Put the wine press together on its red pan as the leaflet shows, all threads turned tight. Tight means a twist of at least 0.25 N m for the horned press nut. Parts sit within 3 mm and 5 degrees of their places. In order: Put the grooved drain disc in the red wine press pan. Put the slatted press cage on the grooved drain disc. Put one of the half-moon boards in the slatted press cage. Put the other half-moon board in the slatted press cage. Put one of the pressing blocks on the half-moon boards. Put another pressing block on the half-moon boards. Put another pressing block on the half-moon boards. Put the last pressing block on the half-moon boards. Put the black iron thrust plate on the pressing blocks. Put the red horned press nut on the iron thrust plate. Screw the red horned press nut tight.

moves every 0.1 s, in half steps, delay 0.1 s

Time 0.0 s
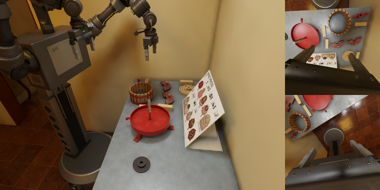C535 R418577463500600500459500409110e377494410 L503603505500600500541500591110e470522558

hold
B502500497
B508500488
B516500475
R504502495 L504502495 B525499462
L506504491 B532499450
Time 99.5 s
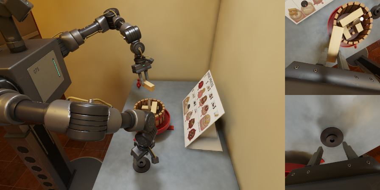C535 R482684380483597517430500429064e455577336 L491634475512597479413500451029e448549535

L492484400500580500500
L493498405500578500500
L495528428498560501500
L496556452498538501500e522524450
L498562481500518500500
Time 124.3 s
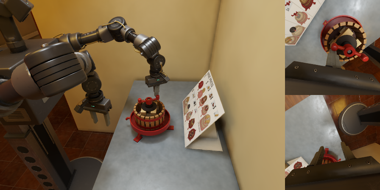C535 R442633392500600499406500534054e447539337 L509642447499600500408499460000e461558479

L445502411500476497500e492490466
L415502439499478498500e498476507
L399500479499478498500e500464550
L397500516498476501500e504472578
L412500557498476501500e505482599
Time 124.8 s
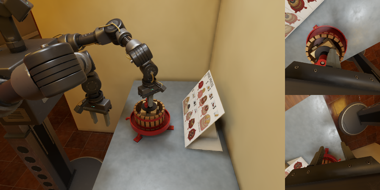C535 R442633392500600500406500534054e447539337 L492642432501600501418501443000e460553482

L437502586498476501500
L477502605501476502500
L514502607500476503500
L556502590500476503500
L586504563501476502500
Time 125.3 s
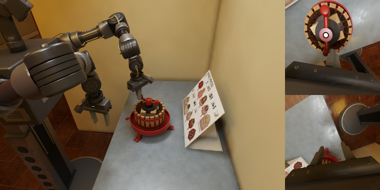C535 R442633392500600500406500534054e447539337 L484642453500600499432500427000e459553506

L603504520503476500500
L603502480502476499500
L587500439502476499500
L560500411502478499500
L520502394500478497500
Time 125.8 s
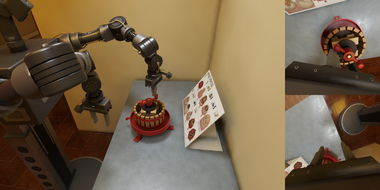C535 R442633392500600499406500534054e447539337 L507643452499600500449500414000e461558485

L482502393500476497500e487502414
L440502412499476498500e491484469
L414500440499476498500e496470511
L397500483499476498500e504474558
L396500522500476500500e506480581
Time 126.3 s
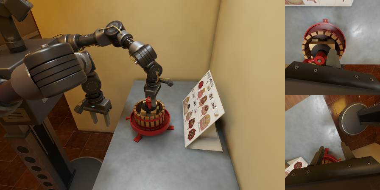C535 R442633392500600500406500534054e447539337 L497644431500600501467501406000e460555479

L415500557498478501500e503476593
L440498573498480501500e498474590
L468488567498484501500
L489476548500490503540
L524466522501496502540
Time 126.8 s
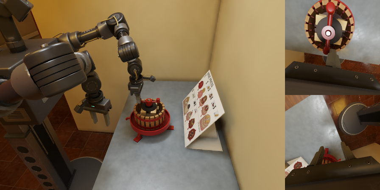C535 R442633392500600500406500534054e447539337 L481642444501600499483500401000e459550498

L552462503501498502540
L570472492501500502540
L570488492500500500528
L546506498
L521516501
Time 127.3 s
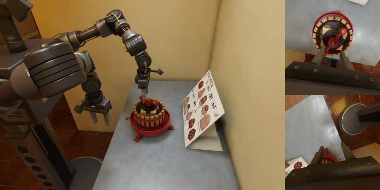C535 R442633392500600500406500534054e447539337 L494636445500600500485500401056e459549492

L504514502
hold
hold
hold
hold
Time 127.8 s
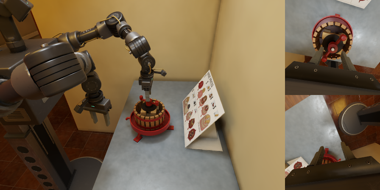C535 R442633392500600500406500534054e447539337 L495639445500600500485500401056e459550492

hold
L500508500500504500500
L500520500500508500500
L500534500
L500540500
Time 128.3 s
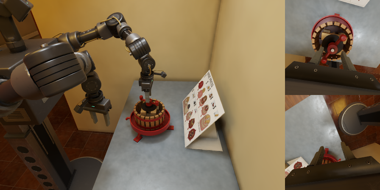C535 R442633392500600500406500534054e447539337 L496642445500600500481500402056e460552491

L500534500
L500522500
L500510500
hold
hold
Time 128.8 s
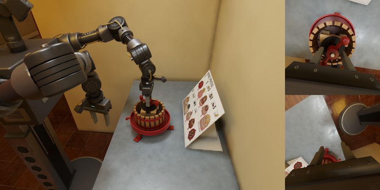C535 R442633392500600500406500534054e447539337 L496647445500600500481500402056e461556491

L500500500500500500460
L500500500500500500460
L500500500500500500460
L500498500500500500460
L500498500500500500490
L500498500500500500490
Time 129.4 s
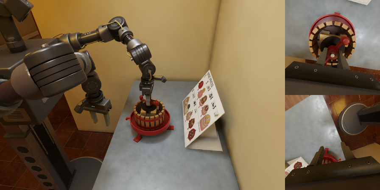C535 R442633392500600500406500534054e447539337 L496647445500600500481500402033e461556491

L500498500500500500490
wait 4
L500500500500542500500
L500500500500586500500
L500500500500610500500
L500500500500608500500e491470484
L500500500500596500500
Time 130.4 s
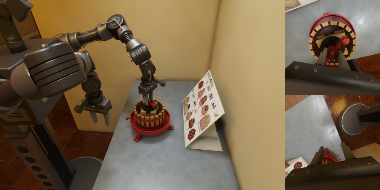C535 R442633392500600500406500534054e447539337 L496648445500600500425500434033e460551489

L500500500500578500500
L499500498500560500500e498492497
L499500498500544500500e501502502
L499498498500526500500
hold
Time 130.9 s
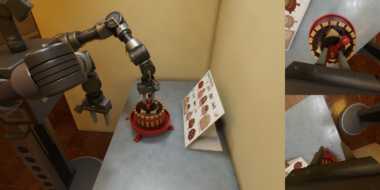C535 R442633392500600500406500534054e447539337 L496648445500600500403500475033e459550488

hold
hold
L499498498500504500517
hold
hold
L500500503
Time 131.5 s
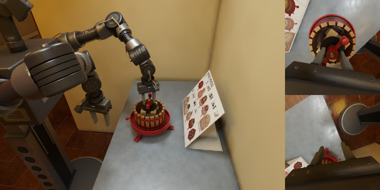C535 R442633392500600500406500534054e447539337 L496647445500600500403500477050e459549488

L500498503
L500484503
L498462501
L494430502
L484406505500500500530
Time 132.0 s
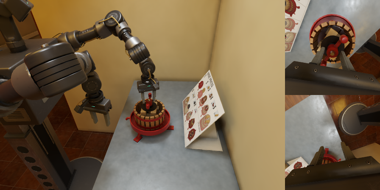C535 R442633392500600500406500534054e447539337 L496643445500600500403500478050e458545489

L455408520
L428424535
L419444542
L426456539
L445470530
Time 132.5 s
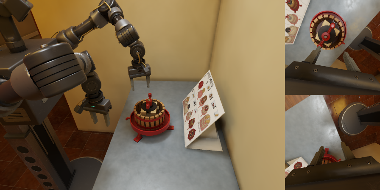C535 R442633392500600500406500534054e447539337 L482623451500600500403500478080e450530503

L467484515
L484494505
hold
L498500501
hold
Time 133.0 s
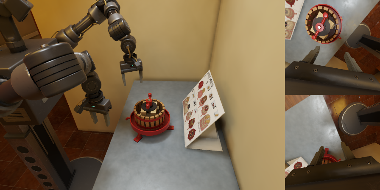C535 R442633392500600500406500534054e447539337 L475620454500600500403500478080e448528506

hold
hold
hold
hold
hold
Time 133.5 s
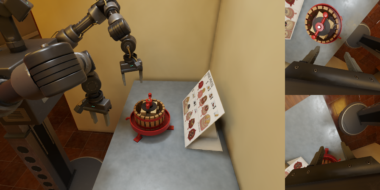C535 R442633392500600500406500534054e447539337 L475620454500600500403500478080e448528506

hold
hold
hold
hold
hold
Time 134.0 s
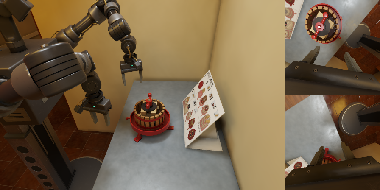C535 R442633392500600500406500534054e447539337 L475620454500600500403500478080e448528506

done
